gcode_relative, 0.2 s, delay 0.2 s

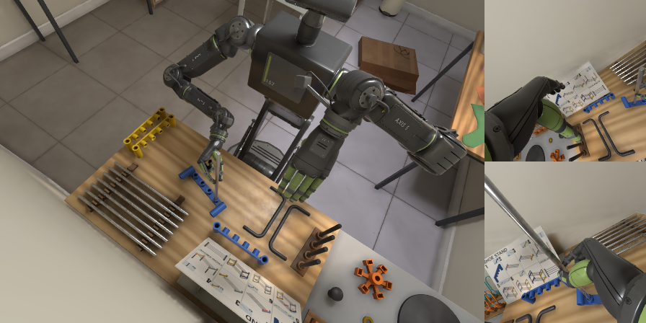R 473 -11 230, 46 78 -43, 86 -50 0, 1, tips 15 36 124, 16 58 125, 7 45 63, -10 43 56, -21 39 53. L 452 193 517, 0 0 -100, -100 0 0, 96, tips 15 12 123, 21 -106 124, 4 -106 125, -13 -107 122, -28 -104 102. Base. Camera 758 176 1037, -43 -17 -89, -55 83 11

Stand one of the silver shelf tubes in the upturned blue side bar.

T1 G91 G1 X-1.2 Y0.4 Z-1.6 A0.0 B0.0 C0.0 S0.0
